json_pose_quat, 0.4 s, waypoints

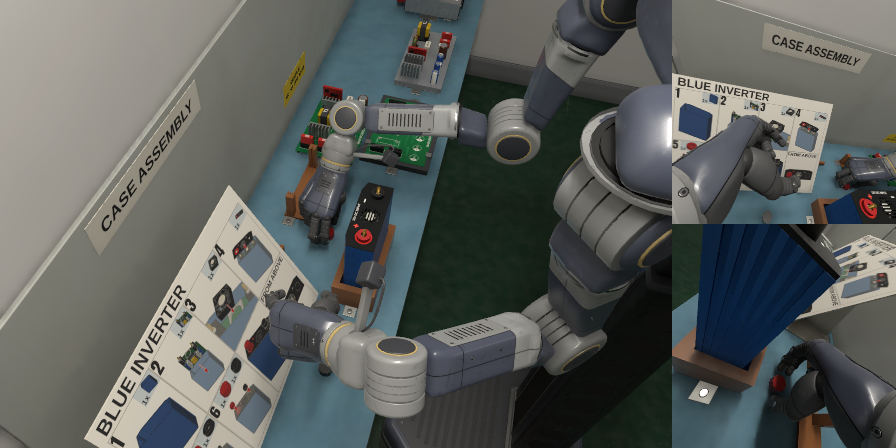R 457 -58 25, 0 0 -100, 16 99 0, 38, tips 15 20 124, 24 73 125, 6 74 125, -10 40 66, -21 39 60. L 406 234 251, 20 -74 -65, -96 -27 0, 32, tips 15 -14 124, 15 -79 126, 6 -44 74, -10 -40 66, -22 -39 60. Base. Camera 253 622 950, 16 -59 -79, -96 -29 2
{"right": {"position": [0.457, -0.058, 0.025], "rotation": [0.002, 0.082, 0.997, 0.002], "gripper": 0.038, "thumb": [0.015, 0.020, 0.124], "index": [0.024, 0.073, 0.125], "middle": [0.006, 0.074, 0.125], "ring": [-0.010, 0.040, 0.066], "little": [-0.021, 0.039, 0.060]}, "left": {"position": [0.406, 0.234, 0.251], "rotation": [0.257, 0.722, -0.549, 0.333], "gripper": 0.032, "thumb": [0.015, -0.014, 0.124], "index": [0.015, -0.079, 0.126], "middle": [0.006, -0.044, 0.074], "ring": [-0.010, -0.040, 0.066], "little": [-0.022, -0.039, 0.060]}, "base": [0.000, 0.000, 0.000]}

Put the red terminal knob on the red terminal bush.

{"right": {"position": [0.457, -0.059, 0.017], "rotation": [0.003, 0.082, 0.997, 0.002], "gripper": 0.035, "thumb": [0.015, 0.025, 0.124], "index": [0.024, 0.069, 0.125], "middle": [0.006, 0.070, 0.125]}, "left": {"middle": [0.006, -0.043, 0.073], "little": [-0.021, -0.039, 0.059]}}
